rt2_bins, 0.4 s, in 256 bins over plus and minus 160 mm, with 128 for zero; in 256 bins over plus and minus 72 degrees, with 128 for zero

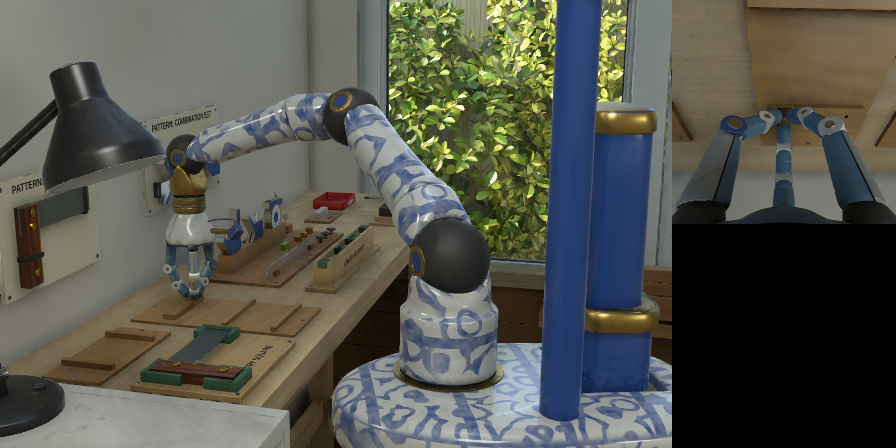R 465 -401 31, 0 0 -100, 75 66 0, 8, tips 0 -12 147, 9 5 147, -11 6 146. Camera 288 1260 533, -5 -97 -22, -100 6 -1

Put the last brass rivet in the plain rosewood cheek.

0 128 133 142 125 125 128 255 128 128 128 128 128 128 128 128 128
